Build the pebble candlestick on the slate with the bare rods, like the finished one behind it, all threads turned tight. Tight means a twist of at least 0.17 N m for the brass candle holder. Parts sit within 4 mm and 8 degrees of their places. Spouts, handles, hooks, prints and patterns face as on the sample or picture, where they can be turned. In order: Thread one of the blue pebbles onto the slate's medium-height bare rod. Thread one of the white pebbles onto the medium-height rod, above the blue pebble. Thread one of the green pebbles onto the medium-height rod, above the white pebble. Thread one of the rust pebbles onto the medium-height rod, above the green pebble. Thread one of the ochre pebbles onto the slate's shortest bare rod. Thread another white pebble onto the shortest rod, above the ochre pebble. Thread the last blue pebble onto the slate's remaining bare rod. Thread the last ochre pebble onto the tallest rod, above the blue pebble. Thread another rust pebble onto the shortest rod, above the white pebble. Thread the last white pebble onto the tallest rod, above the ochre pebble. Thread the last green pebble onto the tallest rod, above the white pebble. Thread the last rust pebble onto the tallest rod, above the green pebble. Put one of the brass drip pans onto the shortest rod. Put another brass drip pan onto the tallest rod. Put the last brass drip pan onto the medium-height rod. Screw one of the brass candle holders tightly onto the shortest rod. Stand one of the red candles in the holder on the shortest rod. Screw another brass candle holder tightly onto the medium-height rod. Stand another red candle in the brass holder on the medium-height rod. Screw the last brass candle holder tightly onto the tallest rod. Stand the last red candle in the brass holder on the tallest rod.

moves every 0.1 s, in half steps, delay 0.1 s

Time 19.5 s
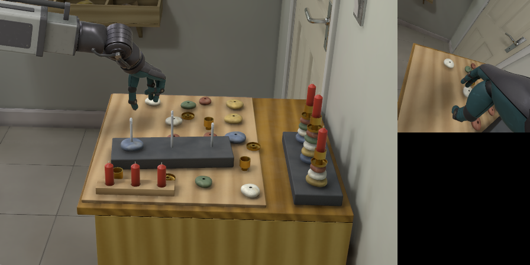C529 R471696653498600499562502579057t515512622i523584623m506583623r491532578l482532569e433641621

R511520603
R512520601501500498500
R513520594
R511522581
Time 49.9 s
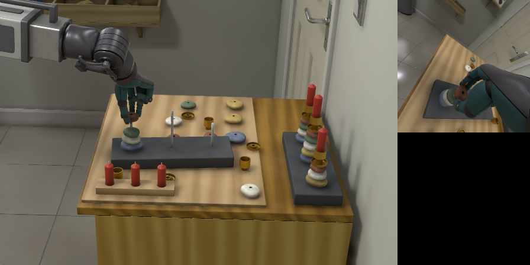C529 R466684606504600492531507595032t515526622i524574623m506572623r492529564l483531557e434631585

R502532501
R501524498
R501514498
hold
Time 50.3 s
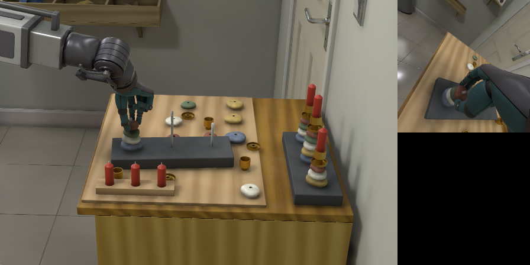C529 R466690606504600492531507595032t515526622i524574623m506572623r492529564l483531557e435635585

hold
Rt500509497m500493498
R502498501t500503499i500499500m500498499r500500499
R502496501t500499500i500501500m500501500r500500501l500500501
R501494498r499500500l499500500
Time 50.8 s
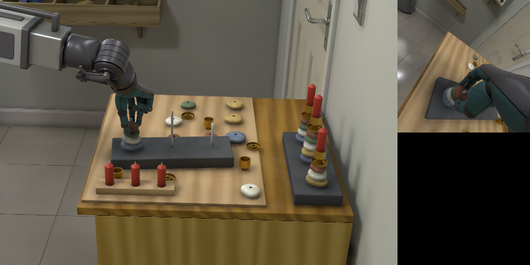C529 R466690606504600492531507595034t515525622i524574623m506573623r492529564l483531557e434636585

R501480498502504501500i500501500m500501500r500500499l500500499
R506466502502508501500t500499500i500501500m500501500r500500499l501500500
R524460518500512500500t500496500i500503500m500503500r500500501l501500501
R546464535500518500500t500492500i500506500m500506500r500501507l500500506
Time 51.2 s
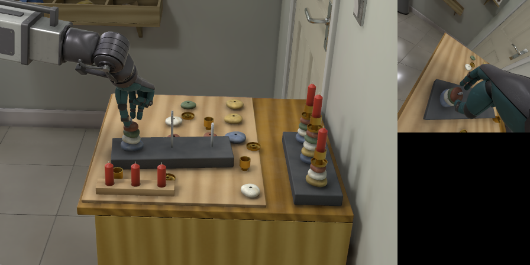C529 R466686606503600492534506594035t515524622i524576623m506574623r492529564l483531556e434632586

R567484554503526500500t500489500i500509500m500509500r499501505l500499507
R579508561503530500500t500488500i500510500m500510500l499501507
R585524567504532498500t500491500r499501503l500501504
R584528568504536498500i500503500r500501503l500501503
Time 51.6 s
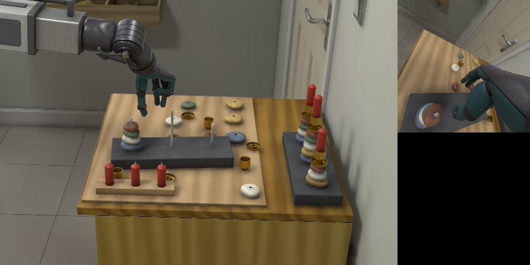C529 R481683617501600493551506586059t515511622i524587623m506585623r492530571l482531563e442630594

R582530567504538498500i500499500r500501503l500501502
R582530567504538498500i500499500r500501503l500501502
R582530567504538498500r500501503l500501502
R581530566503538497500r500500503l500501505
